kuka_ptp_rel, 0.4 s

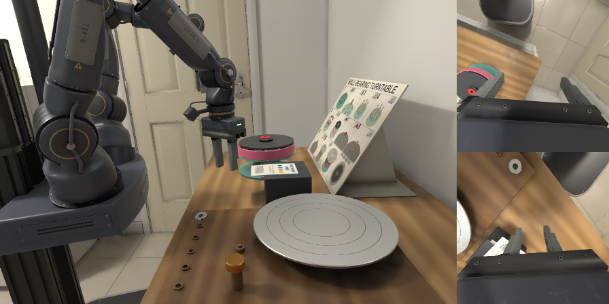R joints -19 26 -9 115 -22 45 -6, 399 -156 98, 1 1 -100, -55 84 0, 41. L joints -16 7 -13 97 -19 78 8, 402 263 267, 0 0 -100, 0 100 0, 110. Torso joints 466. Base. Camera 282 -843 329, 17 95 -28, 98 -20 -8

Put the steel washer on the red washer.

R: PTP_REL {A1 8.46, A2 -4.65, A3 -3.48, A4 12.63, A5 -6.25, A6 -10.53, A7 -10.94}
